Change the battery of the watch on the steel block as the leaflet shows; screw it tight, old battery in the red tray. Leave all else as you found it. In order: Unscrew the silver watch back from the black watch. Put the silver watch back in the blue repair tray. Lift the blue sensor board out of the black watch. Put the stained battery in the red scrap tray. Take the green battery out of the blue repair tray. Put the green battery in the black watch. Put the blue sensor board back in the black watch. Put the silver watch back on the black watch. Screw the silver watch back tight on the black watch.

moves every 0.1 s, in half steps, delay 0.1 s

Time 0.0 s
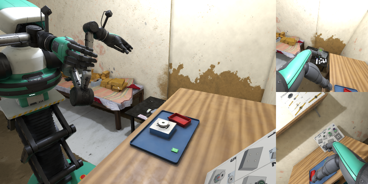C523 R460524404588535532532507406096t515488623i521606624m504606625r487607622l472604602e358514345 L489535477573568490486500401096t515512623i521394624m504394625r487393622l472396602e431582436

hold
B502500500
B508501500
B516503500
B524504501
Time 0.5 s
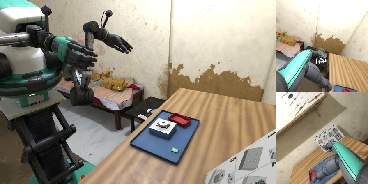C523 R462524402588534532532506406096t515488623i521606624m504606625r487607622l472604602e361514344 L490535476573567490486499401096t515512623i521394624m504394625r487393622l472396602e434582435

B531505501
B536506501
B538507500
B538506501
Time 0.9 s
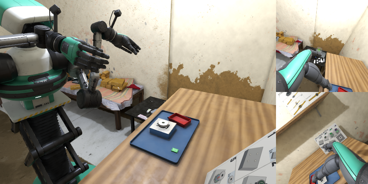C523 R473525396588535533532507406096t515488623i521606624m504606625r487607622l472604602e370514338 L501535469573568490487500401096t515512623i521394624m504394625r487393622l472396602e442583429

B536506501
B533505501
B527504500
B520503500
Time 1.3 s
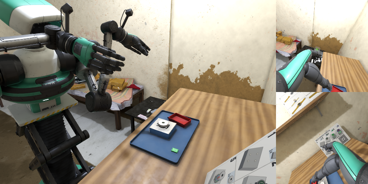C523 R487525387588535533533507406096t515488623i521606624m504606625r487607622l472604602e384514329 L515535461573568490487500401096t515512623i521394624m504394625r487393622l472396602e457582420

B512502500
hold
hold
hold
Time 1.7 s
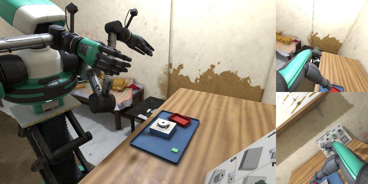C523 R489524386588535533533507406096t515488623i521606624m504606625r487607622l472604602e387514327 L517535460573568490487500401096t515512623i521394624m504394625r487393622l472396602e459582418

hold
hold
hold
Lr500501500
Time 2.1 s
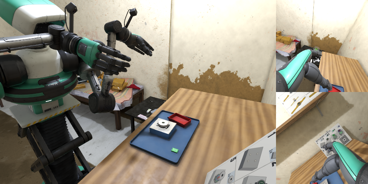C523 R489525386588535533533507406096t515488623i521606624m504606625r487607622l472604602e387514327 L517535459573568490487500401096t515512623i521394624m504394625r487393622l472396602e459582418

R498498502 L498498502i501500500m501500500r500518501l500505503
Li502500500r501547490l503533507
Li502500500m502500500r502562461l507560489
Lr502542450l507556459
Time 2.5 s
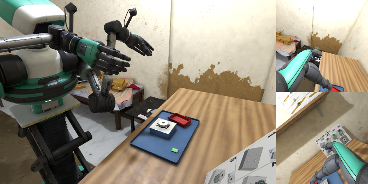C523 R489524386588535533533507406096t515488623i521606624m504606625r487607622l472604602e387514327 L517535460573568490487500401096t515512623i523395624m505394625r488444608l476434608e459582418

Lr501516460l502527455
Ll500504471
Ll500499493
Lr501500498l501500498
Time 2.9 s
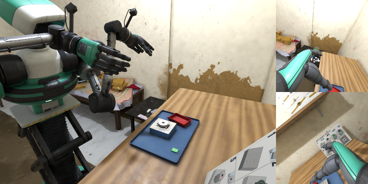C523 R489524386588535533533507406096t515488623i521606624m504606625r487607622l472604602e387514327 L517535460573568490487500401096t515512623i523394624m506394625r490460568l478462562e459582418

L502500498r501500498l501500498
L504498494500504498500
L510496488500508496500e504504504
L515494480500510494500l500499499e508506510
L521492471498514494500e512506512
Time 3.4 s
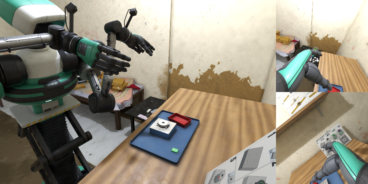C523 R489524386588535533533507406096t515488623i521606624m504606625r487607622l472604602e387514327 L518535458574566488483500401096t515512623i523394624m506394625r491460566l479462560e460583419

L527490463498520492500e514506512
L529488455500526492500e514508516
L529488449500528490500e515510518
L530488439498532490500e517510522
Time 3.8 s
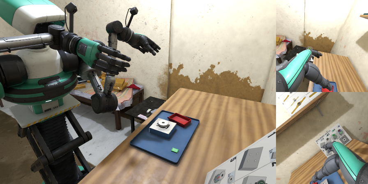C523 R489524386588535533533507406096t515488623i521606624m504606625r487607622l472604602e387514327 L524532449574563477469501405096t515512623i523394624m506394625r491460566l479461559e463585422

L530492431498536492500e519514525
L528494423500540492500e521512527
L524498417502544494500e521514531
L517504408502548496500e525514535
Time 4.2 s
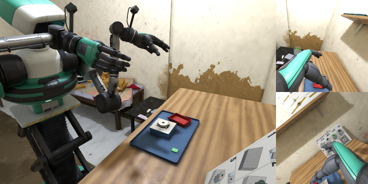C523 R489525386588535533533507406096t515488623i521606624m504606625r487607622l472604602e387514327 L530531434570559458446504416096t515512623i523394624m506394625r491460566l479461559e467587428

L509508406504552498500e525512537
L503516404506554502500e527514541
L497522406512556502500e529510547
L489530410518558502500e529512553
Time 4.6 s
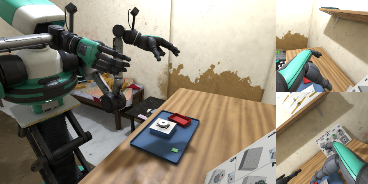C523 R489524386588535533533507406096t515488623i521606624m504606625r487607622l472604602e387514327 L531534414551561439420506440096t515512623i523394624m506394625r491460566l479461559e473590436

L484538416526562499500e532512561
L482546421534566495500e536508573
L484556430544570489500e542504585
L488566442553576479500e543496599
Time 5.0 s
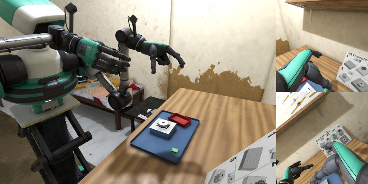C523 R489524386588535533533507406096t515488623i521606624m504606625r487607622l472604602e387514327 L527543397524574437403516481096t515512623i523394624m506394625r491460566l479461559e480591450

L493578456559580474500e543490611
L497584472557578472500e539480617
L498590488553576475500e533470617
L498594502547572481500e525464613
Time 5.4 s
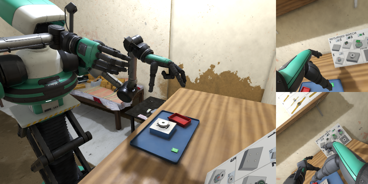C523 R489524386588535533533507406096t515488623i521606624m504606625r487607622l472604602e387514327 L525557390512591459410527535096t515512623i523394624m506394625r491460566l479461559e486589467

L500592516540566487500e519456609
L501588528534560491500e515450602
L503580538528554497500e509444594
L505574546522548501500e506440586
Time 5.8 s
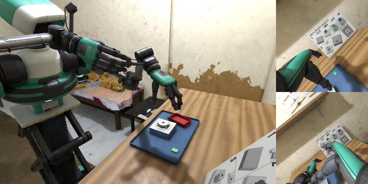C523 R489525386588535533533507406096t515488623i521606624m504606625r487607622l472604602e387514327 L525579394507599487444515581096t515512623i523394624m506394625r491460566l479461559e491577493

L507562550518540502500e502436578
L509554552512532502500e498438568
L511542550508526504500e494438560
L513536550506520504500e495440548
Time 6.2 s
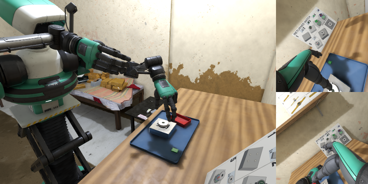C523 R489524386588535533533507406096t515488623i521606624m504606625r487607622l472604602e387514327 L526590403503600496465505594096t515512623i523394624m506394625r491460566l479461559e491568504

L515526548504516502500e493444542
L517520542502512502500e493450534
L515514536502508502500e493454528
L515508532
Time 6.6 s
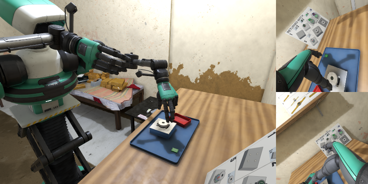C523 R489524386588535533533507406096t515488623i521606624m504606625r487607622l472604602e387514327 L529597414500600499478501597096t515512623i523394624m506394625r491460566l479461559e489554515

L511506526502502500500
L509504520500502500500
L506502512500502500500
hold
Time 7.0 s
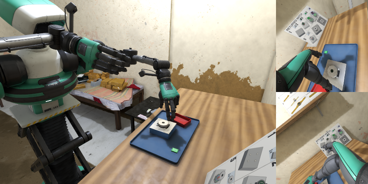C523 R489524386588535533533507406096t515488623i521606624m504606625r487607622l472604602e387514327 L531598419500600500479500598096t515512623i523394624m506394625r491460566l479461559e488550517

hold
L500500500500502500500i500502501
L498504500500512500500t500494501i500509501m500506500
L498510500500528500500t500489501i500514501m500512500
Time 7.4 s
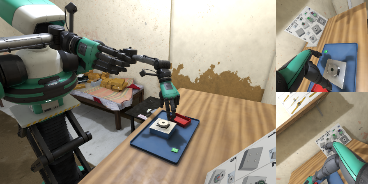C523 R489524386588535533533507406096t515488623i521606624m504606625r487607622l472604602e387514327 L531598420500600500481500598096t515512623i523396625m506394625r491460566l479461559e488550517

L496518500502552500500t500488501i500512500m500512500
L494524500502572500500t500488500i501510500m500512500e517558454
L492528500502584502500t500488500i501504500m500512500e522560437
L492530500502588502500t500494500i500504500m500505500
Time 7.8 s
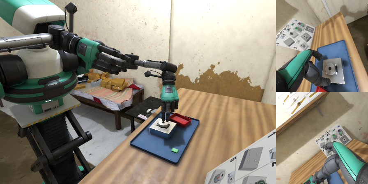C523 R489524386588535533533507406096t515488623i521606624m504606625r487607622l472604602e387514327 L530602420500600501520500598070t515496624i524412626m506410625r491460566l479461559e490558512

L492530500500588500500t500495500i500504500m500504500
L492528500500584500500t500493500m500503500r500499499
L496524500502572500500t500499500i500501500m500502500r500499500
L498522500502556500500t500495500i500503500m500503500
